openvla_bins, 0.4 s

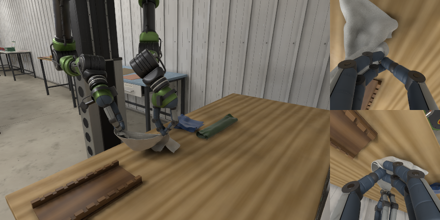R -157 58 707, 39 89 24, -14 -20 97, 0, tips 0 -7 145, 12 5 148, -12 -1 145. L 2 70 719, 3 94 33, 88 13 -46, 0, tips 0 2 144, 12 -10 145, -12 -1 147. Base. Camera 1279, -1 -94 -34

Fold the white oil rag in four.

142 112 114 126 119 138 0 128 128 128 128 128 128 128 128 128 142 103 129 126 138 127 0 128 128 128 128 128 128 128 128 128 128 128 128
